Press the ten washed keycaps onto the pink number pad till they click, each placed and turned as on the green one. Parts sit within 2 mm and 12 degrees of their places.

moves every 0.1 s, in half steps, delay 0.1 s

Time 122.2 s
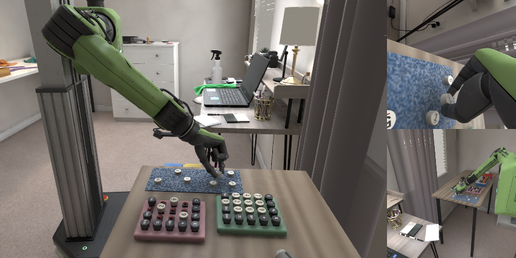C522 R519600417539587468562501578006t515532624i516562625m506545565r490542557e435506406

R475478435503442507500
R461468432503442507500
R447458433502444509500
R438454436502446509500
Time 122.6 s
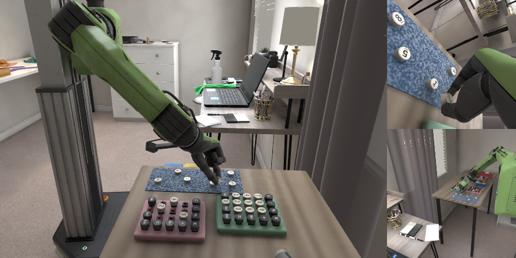C522 R513594403545589489523501597006t515533624i515562626m507545563r490543556e439504407

R437454439502450509500
R438454446501456506500
R446460456501464506500
R456466468499472506500
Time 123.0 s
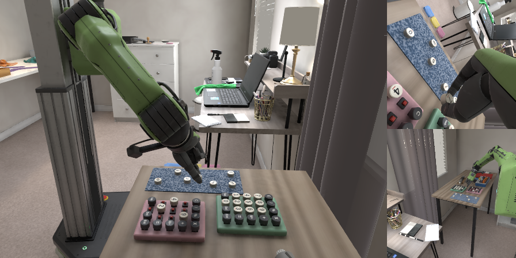C522 R501586392543590503492500600006t515533624i515562626m507545563r490543556e443503408

R473482482499486504500
R491494496500496502500
Rt501510497i502489497
Rt500506498i501493498
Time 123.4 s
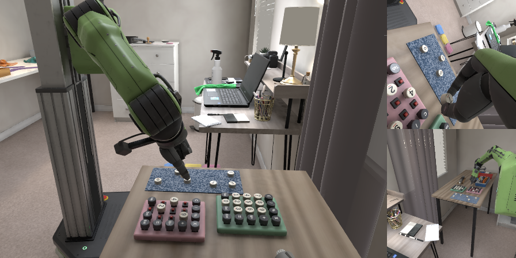C522 R495581388540591509479500598006t515533624i515562626m507545563r490543556e445503409

R502500500500500502500t500505499i501494499m500500501r500499501
Rm500500502r500499502
R500506500m500500503e500510500
R500518500i501494498r500499502e500522500
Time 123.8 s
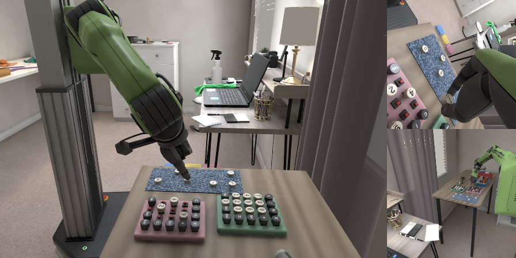C522 R495581388539592508479500598007t514532625i515562626m507545564r490542557e445504409

R500534500e500536500
R500544500e498542500
R500550500e498546500
R500546500e500544500
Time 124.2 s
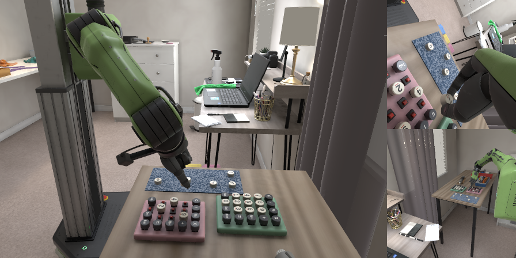C522 R495589388539592508479500598007t514532625i516562626m507545566r490541559e445512409

R500532500e500538500
R502514500e500520500
hold
R500498502
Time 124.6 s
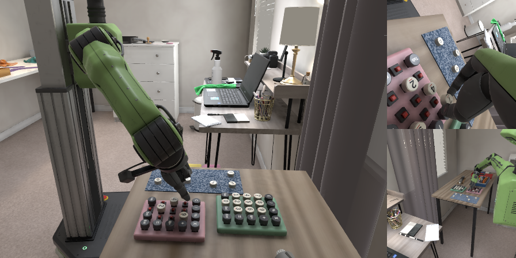C522 R495595387539592509479500598007t514532625i516562626m507545566r490541559e445517409

hold
hold
R500502500
R500508500e498510500
R500520500t501507498i500495499m500499501e498522500
